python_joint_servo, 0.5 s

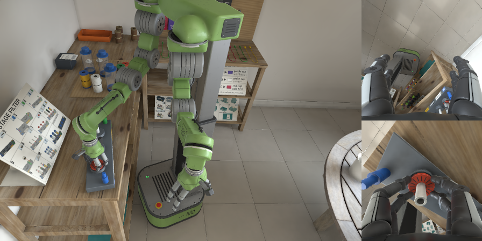R joints -42 13 52 25 35 -110 138, 461 144 68, 0 0 -100, 49 -87 0, 39, tips 19 -28 146, 18 26 146, -18 26 146, -18 -27 146. L joints 73 -43 96 65 106 164 -135, 180 512 221, 0 0 -100, 98 20 0, 126, tips 18 74 147, 18 -74 147, -18 -74 147, -18 74 147. Torso joints 831. Base. Camera 431 861 965, -35 -65 -68, -91 41 8
right.servo_j([-0.729, 0.220, 0.911, 0.444, 0.617, -1.914, 2.408])
right.gripper.move(0.039)
right.move_thumb(0.019, -0.028, 0.146)
right.move_index(0.018, 0.026, 0.146)
right.move_middle(-0.018, 0.026, 0.146)
right.move_ring(-0.018, -0.027, 0.146)
left.servo_j([1.267, -0.753, 1.682, 1.129, 1.854, 2.854, -2.358])
left.gripper.move(0.126)
left.move_thumb(0.018, 0.074, 0.147)
left.move_index(0.018, -0.074, 0.147)
left.move_middle(-0.018, -0.074, 0.147)
left.move_ring(-0.018, 0.074, 0.147)
torso.move(0.831)
base.move(0.000, 0.000, 0.000)

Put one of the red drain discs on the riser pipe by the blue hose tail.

right.servo_j([-0.729, 0.226, 0.905, 0.441, 0.615, -1.910, 2.406])
right.gripper.move(0.043)
right.move_thumb(0.019, -0.031, 0.146)
right.move_index(0.018, 0.029, 0.146)
right.move_middle(-0.018, 0.029, 0.146)
right.move_ring(-0.018, -0.029, 0.146)
